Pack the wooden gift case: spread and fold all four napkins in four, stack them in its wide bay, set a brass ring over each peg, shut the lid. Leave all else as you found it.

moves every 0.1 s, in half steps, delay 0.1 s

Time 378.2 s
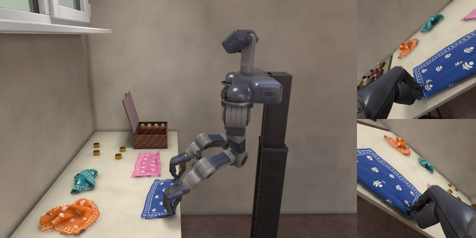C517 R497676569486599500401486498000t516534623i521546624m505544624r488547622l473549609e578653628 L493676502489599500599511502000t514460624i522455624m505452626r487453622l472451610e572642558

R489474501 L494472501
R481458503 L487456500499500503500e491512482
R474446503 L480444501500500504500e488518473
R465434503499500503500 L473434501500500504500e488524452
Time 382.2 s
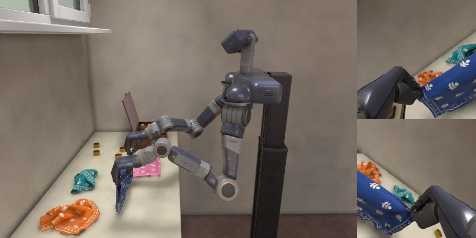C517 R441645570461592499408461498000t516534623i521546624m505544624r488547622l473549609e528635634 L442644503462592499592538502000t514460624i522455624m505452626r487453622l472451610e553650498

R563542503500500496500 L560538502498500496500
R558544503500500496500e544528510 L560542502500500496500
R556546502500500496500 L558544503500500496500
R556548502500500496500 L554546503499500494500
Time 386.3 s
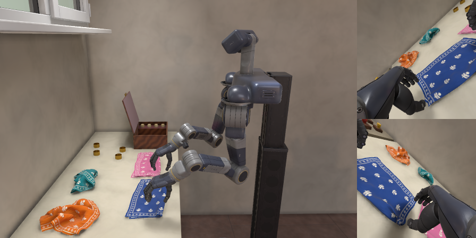C517 R477663571487599497405487473049t515515625i521579626m504579625r488580621l472582610e550647639 L480663504487599502597513477050t515485624i521421626m504420625r487421622l473418609e567652531

R474484489502470495500 L510482515499532494500
R470486487503468496500 L507486517500532496500
R471488484501468497500 L505490518498532496500
R471490484501468497500 L507492517498532496500
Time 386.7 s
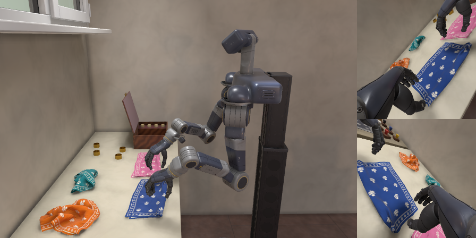C517 R471661569491600496412491454049t515515625i521579626m504579625r488580621l472582610e539642642 L481660507491600504590509457050t515485624i521421626m504420625r487420622l473418609e564653520

R475492484501468497500 L505494518498532496500
R477494483501468497500 L503496519499532498500
R478496480501468497500 L502498521499532498500
R480498479501468497500e461466503 L502498521499532498500
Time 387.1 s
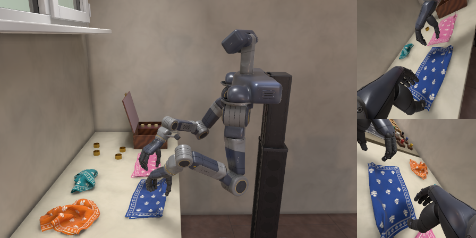C517 R465659565495600496425493434049t515515625i521579626m504579625r488580621l472582610e530635643 L482659511494600504577507436050t515485624i521421626m504420625r487420622l473418609e561653511

R482500478502468499500 L501498522499532498500e485492456
R485500476502468499500 L502500524499532498500
R485500472502468499500 L503502526498532496500
R486500469502468499500 L500500530497532499500
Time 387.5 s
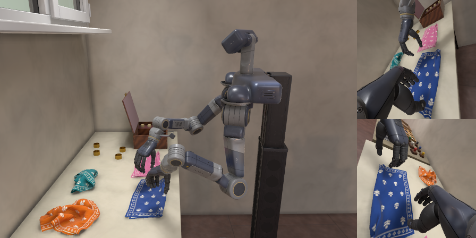C517 R461659559497600496444496417049t515515625i521579626m504579625r488580621l472582610e522628641 L482659516497600504559504419050t515485624i521421626m504420625r487420622l473418609e557651503

R485500467502468499500 L498500530497532499500
R486500465502468499500 L501502531497532499500
R486502462500468500500 L501504531499532498500
R487504459500468500500 L500504534500530500500
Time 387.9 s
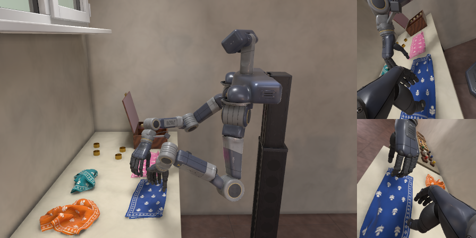C517 R457660551499600498466498406049t515515625i521579626m504579625r488580621l472582610e515622633 L481660522499600502538502407050t515485624i521421626m504420625r487420622l473418609e552649497

R489506458503468501500 L499506537498530501500
R491506457503468501500 L497506538498532501500
R493508461500472500500 L497506533500530500500
R493506465498476501500 L498508530500524500500
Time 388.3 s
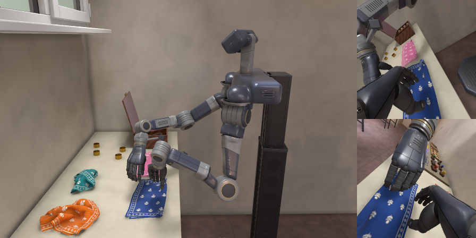C517 R455662542500600499489499401049t515515625i521579626m504579625r488580621l472582610e510614620 L480661530500600501515501401050t515485624i521421626m504420625r487420622l473418609e546647493

R496506475500482500500 L500506525500518500500
R500502482501488502500 L500504518500512500500
R501500493501494502500 L501500511500506500500
R502498499498498501500
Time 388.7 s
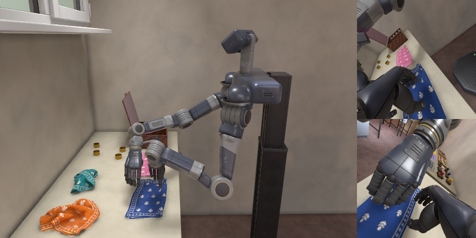C517 R453663536500600499501499400049t515515625i521579626m504579625r488580621l472582610e508610613 L480663534500600501502501400050t515485624i521421626m504420625r487420622l473418609e543646492

hold
R504500503500500500500
hold
R503500501t500498500i500502500m500502500r500501500l500501500 L502500499
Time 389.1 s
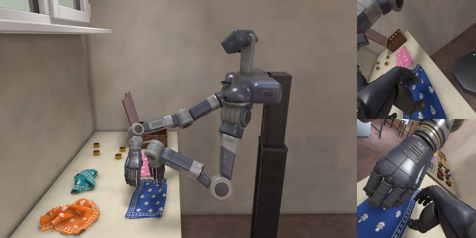C517 R453663536500600499502499400049t515515625i521579626m504579625r488580621l472582610e508611613 L480663534500600501502501400050t515485624i521421626m504420625r487420622l473418609e543646492

R504504500 L502506499501502502500
R505510497500502500500 L504512498
R507520496500504500500 L505522497500504500500e505500497
R509528495500506500500 L505528497500506500500
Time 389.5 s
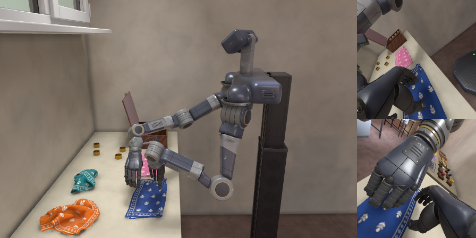C517 R454665536500600499501499400053t515513625i521581626m504581625r488581621l472583610e509612612 L480665534500600501501501400050t515485624i521421626m504420625r487420622l473418609e544646492

R508536494 L504536495500506500500
R508540494500504500500 L503540496500504500500
R507542496 L504542498
R504542500499502503500 L504542500498502501500
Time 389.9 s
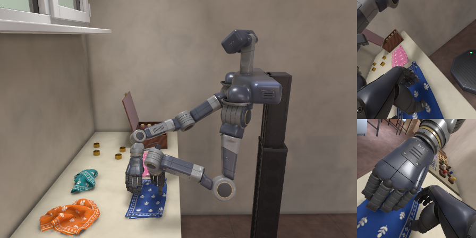C517 R455673534501600499498499400053t515513625i521581626m504581625r488581621l472583610e511614609 L480673533500600502497502400050t515485624i521421626m504420625r487420622l473418609e547647494

R504538503 L503538501
R504534503 L501532502
R503524501500500500500 L501524502
R503516501 L503516501
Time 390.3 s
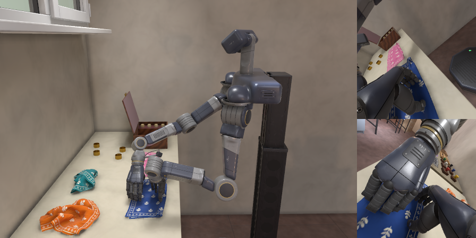C517 R455682534500600499497499400053t515513625i521581626m504581625r488581621l472583610e512616607 L480682533500600501497501400050t515485624i521421626m504420625r487420622l473418609e549648496

L503508501
hold
hold
Rt500505500i500496500m500496500r500496500l500497500 Lt501496501i500504500m501504500r500504500l500505500
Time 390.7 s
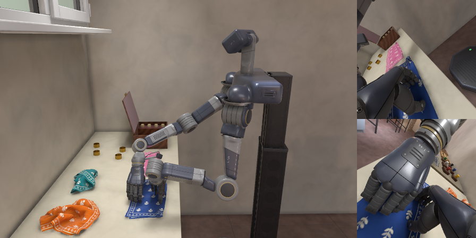C517 R455682534500600499497499400054t515512625i521581626m504581625r488581621l472583610e512615606 L480682533500600501497501400050t515486624i521421625m504420625r487420622l473418609e549648496

Ri500495500m500495500r500495500 Lt500495500i500505500m500505500r500505500
Rm500495500l500497500 Lr500505500l500505500
Ri500494500m500495500r500496500l500497500 Lt500495500i500505500m500505500r500505500l500505500
Rt500505500i500494500m500495500r500496500l501497500 Li500505500m500505500r500505500l500505500
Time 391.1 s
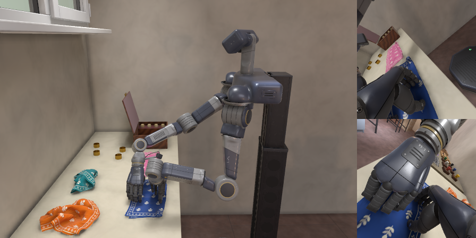C517 R455682534500600499497499400048t515513625i521576626m504576625r488576621l472579610e512615606 L480682533500600501497501400044t514484624i521424626m504425625r487426622l473424609e549648496

Ri500494500m500495500r500496500l501497500 Lt501495500i500505500m500505500r500505500l500505500
Rt500501500i500494500m500495500r500496500l500497500 Lt501500500i500506500m500505500r500505500l500505500
Ri500494500m500495500r500496500l500497500 Li500506500m500505500r500505500l500505500
Ri500494500m500495500r500496500l500497500 Li500506500m500505500r500505500l500505500
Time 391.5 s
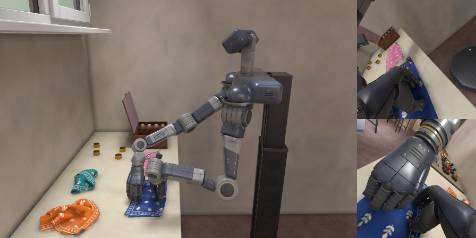C517 R455682534500600499497499400041t515512625i521568626m504569625r488570621l472575610e512615606 L480682533500600501497501400039t515484624i521428626m504433625r487433622l472432609e549648496

Rt500501500i500493500m500495500r500496500l500497500 Li500507500m500505500r500505500l500505500
Ri500493500m500495500r500496500l500496500 Li500502499m500505500r500505500l500505500
Ri500493500m500495500r500496500 Lm500505500r500505500l500505500
Ri500492499m500495500r500496500l500496500 Lm500505500r500505500l500505500
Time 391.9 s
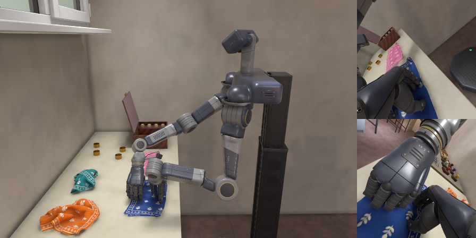C517 R455682533500600499497499400036t515512625i521563626m504563625r488566621l472571610e512615606 L480682533500600501497501400035t515484624i521430625m504438625r487438622l472437609e549648496

R503508505i500492499m500495500r500496500l500495500 Lm500505500r500505500l500505500
Ri499492499m500495500r500496500l500495500 Li500499500m500505500r500505500l500505500
Ri499494500m500495500r500496500l500494500 Lm500505500r500506500l500505500
Ri500494500m500495500r500496500l500494500 Lm500505500r500506500l500505500
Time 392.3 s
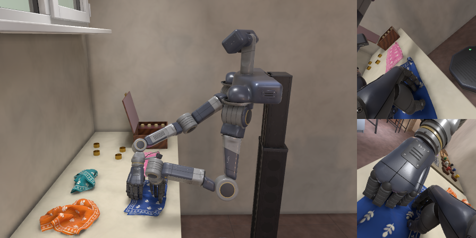C517 R455682534500600499497499400029t515512625i521555626m504557625r488561621l472566610e512615606 L480682533499600501497501400033t515484624i521430625m504442625r487445622l472443609e549648496

Ri500494499m500495500r500496500l500494500 Lm500505500r500506500l500505500
Ri500493498m500495500r500496500l500494500 Lm500505500r500506500l500505500
Rm500495500r500496500l500494500 Lm500505500l501505500
Rm500495500r500496500l500494500 Li500499500m500505500
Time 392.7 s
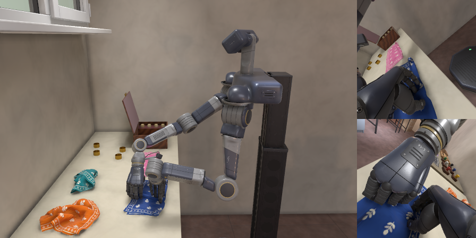C517 R455682534500600499497499400022t515512625i521548625m504551625r488556621l472558610e512615606 L480682533499600501497501400030t515484624i521430625m504447625r487452622l472449609e549648496

Rt500506500i500500501m500497500r500495500l501493499 Lt500495500m500501500r500499500l500501500
Rt501523497i499494498m500497498r500492500l501493499 Lt501479497i500507499m501503498r500492500l500491500
Rt503539490i498486493m500493495 Lt503465491i500515497m501507496l500491500
Rt505548483i497479489m501489494l500497500 Lt505456483i500521494m501511494r500495500l500494500
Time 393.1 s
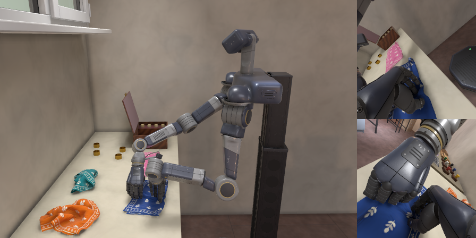C517 R455682534500600499497499400002t515528623i520543623m504546623r487549622l473550609e512615606 L480683532500600500497500400010t515468622i521435624m504451624r487447622l472444609e549648496

Rt504537484m501489495 Lt504468485i499519494m501511495r500501500l500501500
Rt504536484m501492497 Lt503475488i499513495m501513495r500504500l500504500
Rt504536484 Li499512496l500505500
Rt504537483m501493496 Lt503475488i500513495r500504500l500504500
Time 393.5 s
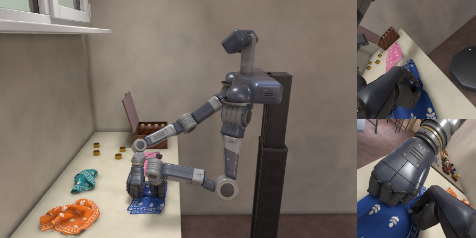C517 R455682534500600499497499400000t516531623i521545624m505544624r488547621l472549609e512615606 L480682533499600501497501400000t517458620i520443623m503452625r487448622l472446609e549648497

Ri497481489 Lt503474487i500515495r500504500l500504500
Rm500492495
Lt503473486i499516494r500503499l501502500
hold
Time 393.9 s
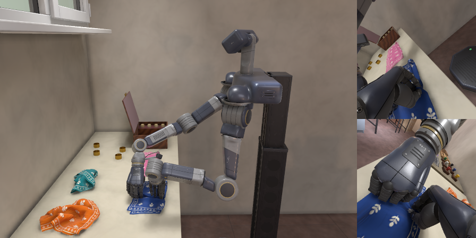C517 R455682534500600499497499400000t516532623i521547624m504544624r488547621l472549609e512615606 L480682532499600501497501400000t517458621i521443624m504452625r487452622l472450609e549648496

Lt503472485i499517493
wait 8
R503496501 L503496501
R502484499 L503484501
R501466497e490490512 L502468504
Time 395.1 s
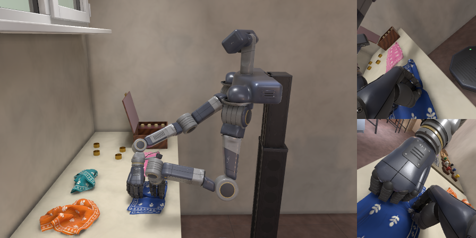C517 R455682533500600499497499400000t516533623i521547625m505544624r488547621l472549609e512615606 L480682532500600501497501400000t517457621i521443624m504452626r487453621l473451609e548648496

R504450498500498500500e488484516 L502452504500498500500i499518492
R504440500e488484516 L503440505500496500500
R503436501500496500500e490482515 L505436509
R505432504 L505434509500498500500
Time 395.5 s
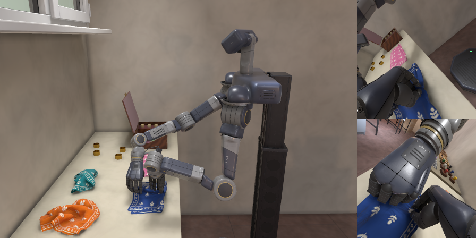C517 R455669533500600499499499400000t516534623i521547625m505544624r488547621l472549609e510612610 L480669533500600501498501400000t517457621i521443624m504453625r487453621l473451609e545647493

R506432506500498500500 L506434511500496500500
R506434511500498500500 L507434512
R508434511500496500500 L508436516500498500500e471480479
R511436517 L510436519500498500500e468476474
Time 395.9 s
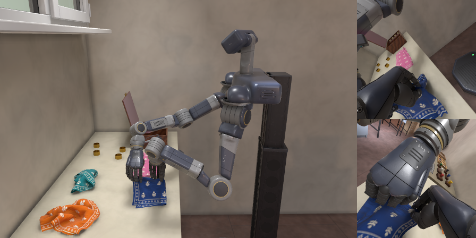C517 R456657534500600499500499400000t516534623i521547625m505544624r488547621l472549609e507609615 L481657535500600501500501400000t517457621i521443624m504453625r487453621l473451609e539643490

R513436520499498498500 L512438523500498500500e466470466
R513442529499498498500 L513444532e465464460
R515448537 L515450540e463466470
R518456547 L518458547e463478490
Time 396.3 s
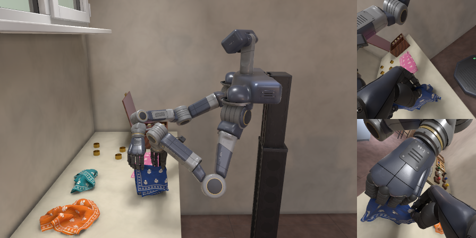C517 R458644539500600499502499400000t516534623i521547625m505544624r488547621l472549609e506607622 L483644541500600501501501400000t517457621i521443624m504453625r487453621l473451609e532636483

R519464553 L520464555e464486505
R519472558500500500500 L519470560
R519478560 L519476560
R519484556 L519484556
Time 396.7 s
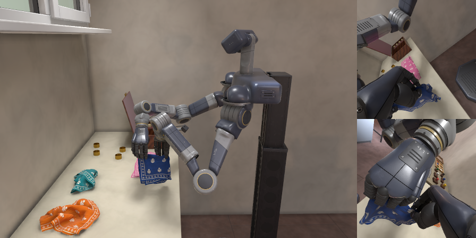C517 R462637550500600499502499400000t516534623i521547625m505544624r488547621l472549609e508610633 L486636553500600501501501400000t517457621i521443624m504453625r487453621l473451609e524634485

R517488548e509504538 L517488548
R513492536 L513492536
R510496527 L510496527
R507498512
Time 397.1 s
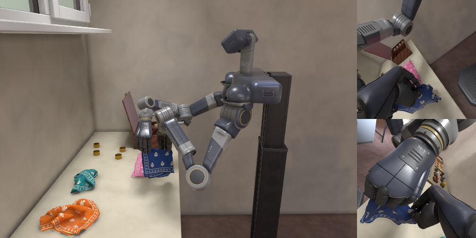C517 R464634560500600499502499400000t516534623i521547625m505544624r488547621l472549609e510611639 L489634562500600501501501400000t517457621i521443624m504453625r487453621l473451609e519632488

hold
L503500501502498499500
hold
L503498501
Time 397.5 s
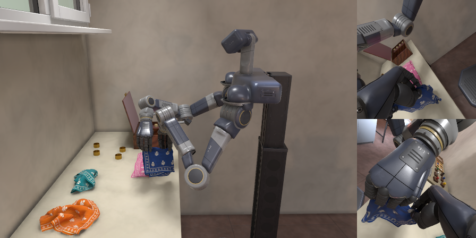C517 R465634561500600499502499400000t516534623i521547625m505544624r488547621l472549609e510611640 L489634563500600501502501400000t517457621i521443624m504453625r487453621l473451609e520633488

hold
B501498500
B504492500
B509482501
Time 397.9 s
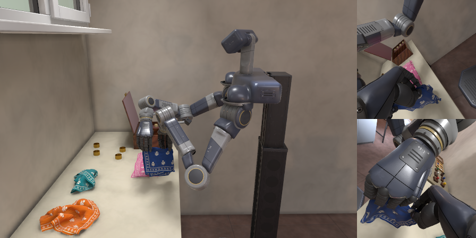C517 R465634561500600499502499400000t516534623i521547625m505544624r488547621l472549609e509611641 L489634564500600502502502400000t517457621i521443624m504453625r487453621l473451609e519633490

B514471502
B518462502
B522454501
L502500504498500501500 B525448501
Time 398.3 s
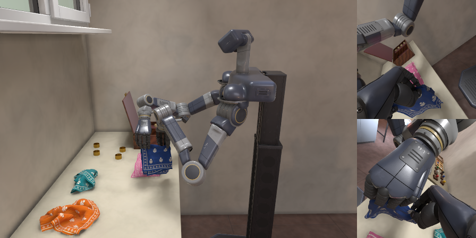C517 R460634575500600499502499400000t516534623i521547625m505544624r488547621l472549609e504611657 L485634578500600501503501400000t517457621i521443624m504453625r487453621l473451609e514632506

B527444502
B528442503
B529442503
B528444502
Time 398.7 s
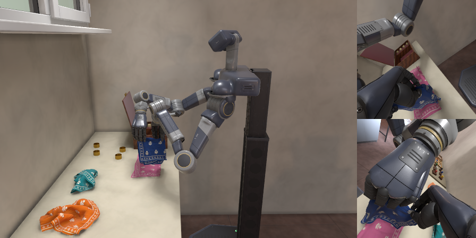C517 R452634600500600499503499400000t516534623i521547625m505544624r488547621l472549609e494611683 L476634603500600501503501400000t517457621i521443624m504453625r487453621l473451609e506633532

B525448502
B522454502
B518462501
B514471501
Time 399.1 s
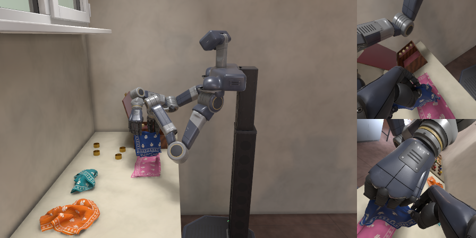C517 R444634623500600498504498400000t516534623i521547625m505544624r488547621l472549609e487611704 L468634627500600501504501400000t517457621i521443624m504453625r487453621l473451609e499633553

B509480501
B504491501
hold
hold
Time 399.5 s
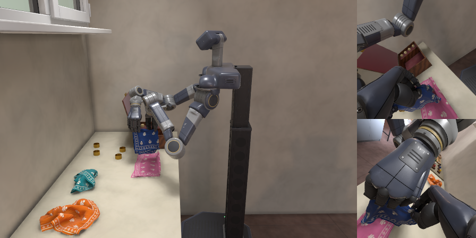C517 R441634631500600498504498400000t516534623i521547625m505544624r488547621l472549609e485611710 L466634634500600500504500400000t517457621i521443624m504453625r487453621l473451609e498633559

hold
R500500504
hold
hold
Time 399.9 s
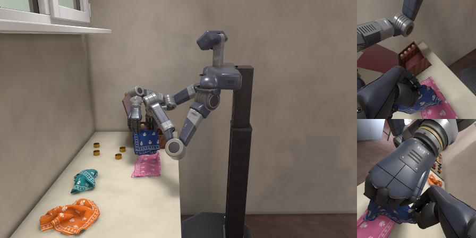C517 R442634630500600499504499400000t516534623i521547625m505544624r488547621l472549609e485611710 L466634633500600501504501400000t517457621i521443624m504453625r487453621l473451609e498633559

hold
hold
hold
hold
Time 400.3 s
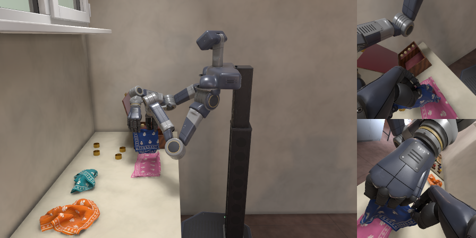C517 R442634630500600499504499400000t516534623i521547625m505544624r488547621l472549609e485611710 L466634633500600501504501400000t517457621i521443624m504453625r487453621l473451609e498633559

hold
hold
hold
hold
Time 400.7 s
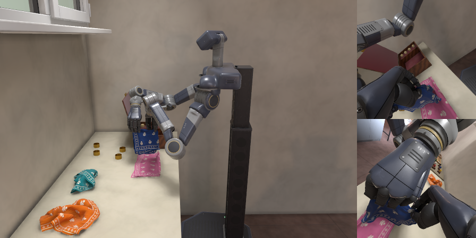C517 R442634630500600499504499400000t516534623i521547625m505544624r488547621l472549609e485611710 L466634633500600501504501400000t517457621i521443624m504453625r487453621l473451609e498633559

hold
hold
hold
hold
